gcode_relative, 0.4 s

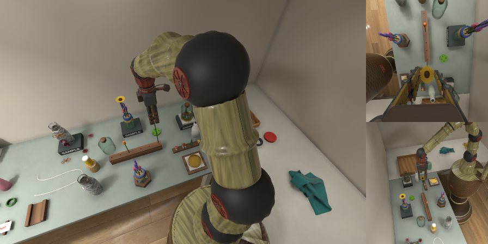R 548 -49 311, 0 0 -100, 95 -31 0, 40. Camera 38 146 939, 50 -37 -79, -59 -81 0

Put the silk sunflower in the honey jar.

G91 G1 X-28.9 Y44.3 Z75.2 A0.1 B0.2 C-15.4 S39.0
